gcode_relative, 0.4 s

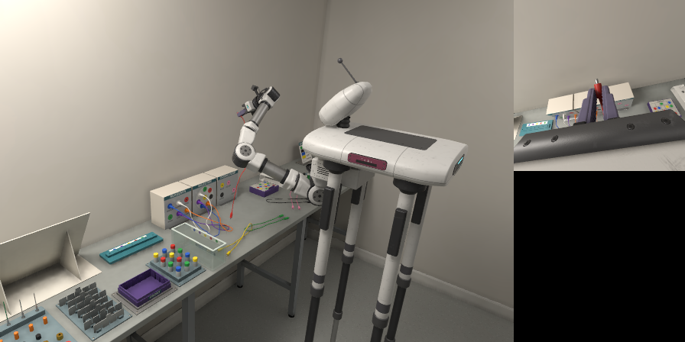R 783 -118 567, 83 -2 -55, -3 -100 0, 12. Base. Camera -394 1360 966, 54 -76 -35, -80 -60 6

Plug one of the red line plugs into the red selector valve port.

G91 G1 X54.1 Y10.8 Z-71.9 A0.2 B13.2 C0.3 S0.0
